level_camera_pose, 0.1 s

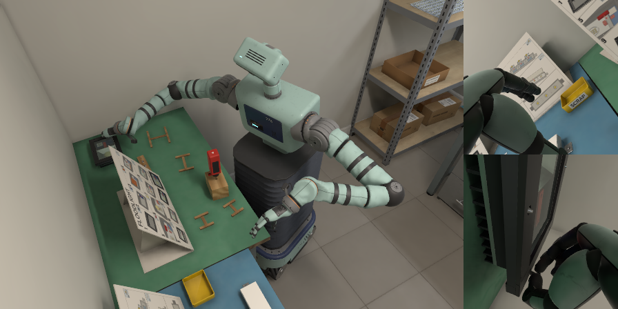R -648 1114 1270, -35 59 73, -91 -5 -40, 0, tips 15 29 90, 15 46 92, 6 37 57. L 66 1017 637, -38 89 -24, 74 45 50, 81, tips 13 10 103, 18 -89 104, 3 -89 105. Base. Camera 1165, -3 71 70, 100 4 0
R338778567465559573409495460000t500500500i500500500m500500500 L516754409462589476574545550081t500500500i500500500m500500500 B500500500

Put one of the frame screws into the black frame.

R338778567465559573409495460003t500498500i500503500m500501500
